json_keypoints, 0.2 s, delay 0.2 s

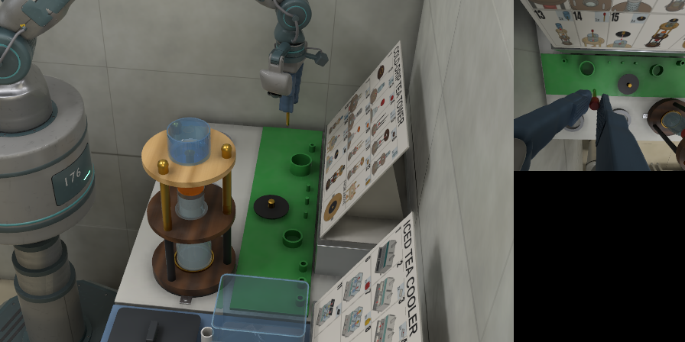R 565 305 232, 0 0 -100, 3 -100 0, 15. Base. Camera 1070 -1076 1213, -30 72 -63, 92 40 2
{"arm": {"points": [565.5, 305.2, 352.0, 564.9, 322.0, 232.0, 566.1, 287.4, 232.1]}, "base": [0.0, 0.0, 0.000]}

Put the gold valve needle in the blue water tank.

{"arm": {"points": [550.1, 227.1, 419.8, 552.5, 241.4, 299.7, 545.9, 211.0, 300.0]}, "base": [0.0, 0.1, 0.000]}
